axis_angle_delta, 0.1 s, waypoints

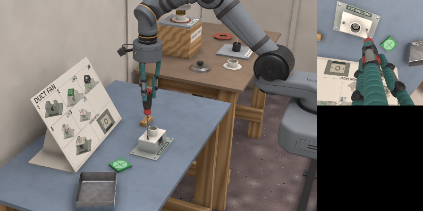R 644 0 1061, 0 0 -100, -87 48 0, 31. Base. Camera 2 1384 1792, 35 -82 -45, -91 -40 2

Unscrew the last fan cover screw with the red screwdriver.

position: -0.1 0.3 -0.2; rotation: 0.00 0.00 1.00 54.7; gripper: 0.0
base: 0.0 0.1 0.0
